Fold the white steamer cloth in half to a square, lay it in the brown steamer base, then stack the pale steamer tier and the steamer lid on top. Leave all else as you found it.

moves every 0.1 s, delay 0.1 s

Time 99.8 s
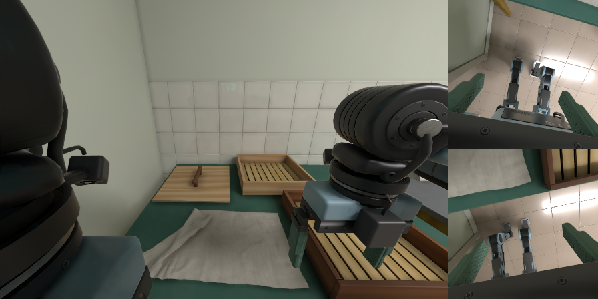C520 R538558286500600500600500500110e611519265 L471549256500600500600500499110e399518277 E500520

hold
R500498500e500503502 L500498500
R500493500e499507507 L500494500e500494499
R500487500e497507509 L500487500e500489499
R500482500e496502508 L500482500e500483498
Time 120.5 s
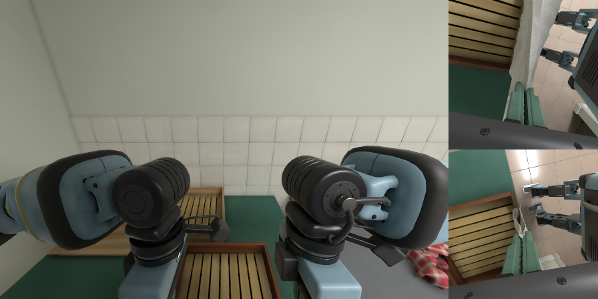C520 R526580278500598483500483402002e603536285 L475580278500599483500483401002e399541291 E500520

R500538505 L500538505
R500538509501500500500 L499538508501500500500
R499536519502500500500e500517502 L499536518502500500500
R499532529502500500500 L498532529503500500500
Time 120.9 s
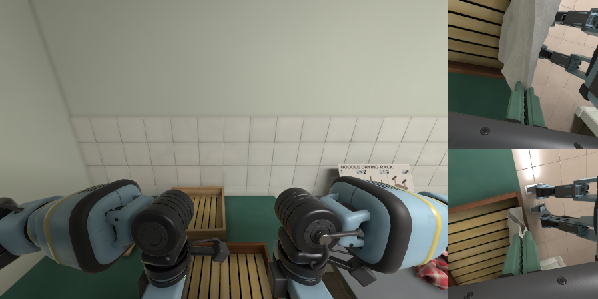C520 R526597282500599483501483401002e603546286 L475597282500599483501483401002e398552292 E500520

R498527536503500500500 L498527536503500500500
R498524540503500500500 L498524540503500500500e500508500
R498522542503500500500 L497523541503500500500e502506501
R498522542504500500500 L497522541503501500500e504507501
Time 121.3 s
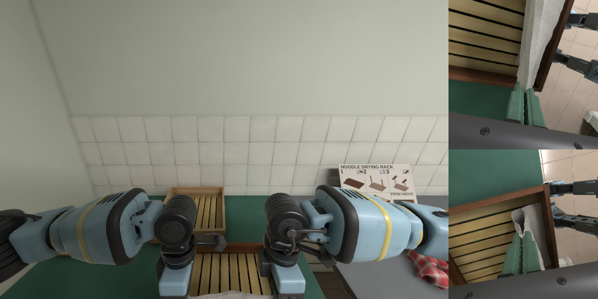C520 R525609298500599486501486401002e601552288 L474609298500599487501487401002e397558291 E500520

R498522542504500500500 L498522542503501500500
R498521541503500501500 L498522542504500500500
R499524540503500501500 L498524540504500500500
R499524538504500500500 L498525537503500500500
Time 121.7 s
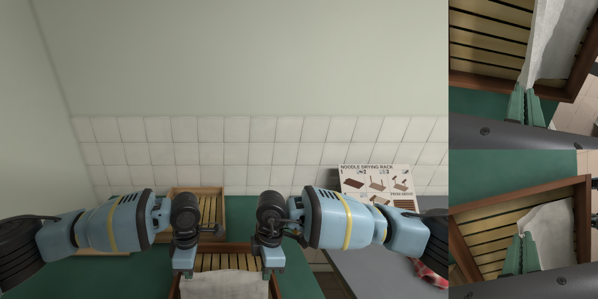C520 R525619316500600491501491400002e596557290 L473619316500600491500491400002e400562292 E500520

R499526533504500500500 L498526533503500500500
R499527530503501500500 L498527529504500500500
R499529527503501500500 L499529527
R500528525503500500500 L499529525503500500500
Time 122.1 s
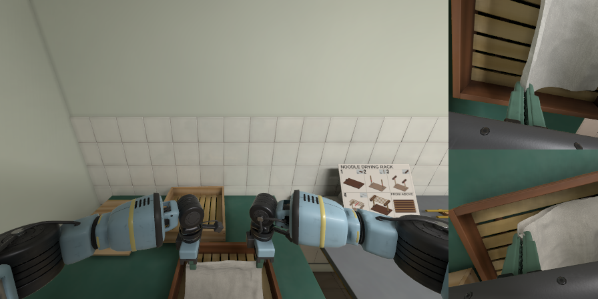C520 R524631331500600495500495400002e590562293 L473631330500600495500495400002e405567293 E500520

R500529525503500500500 L499529525503500500500e514510503
R500528524503500500500 L499528524503500500500e515509503
R500525521 L500525521503500500500
R500519517502500500500 L500519516
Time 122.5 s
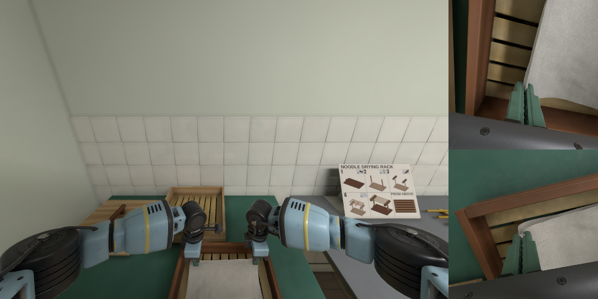C520 R524643341500600499501499400002e583569294 L472643341500600498500498400002e412572294 E500520

R500510509 L499511509
R500503503501500500528 L499503503501500500528
L500499500
hold
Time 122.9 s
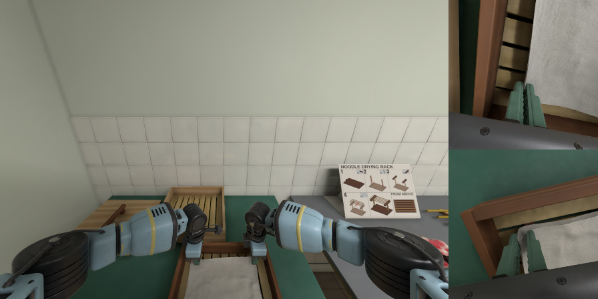C520 R524647345500600500501500400019e579572294 L472647344500600500500500400010e415575294 E500520

hold
hold
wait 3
E500508
E500531
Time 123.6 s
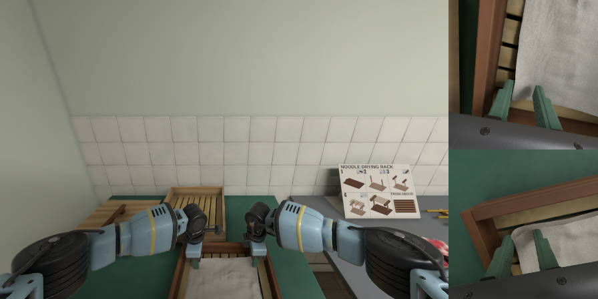C520 R524647345500600500501500400030e579572294 L472647344500600500500500400030e415575294 E500520

E500559
E500578
E500576
E500553
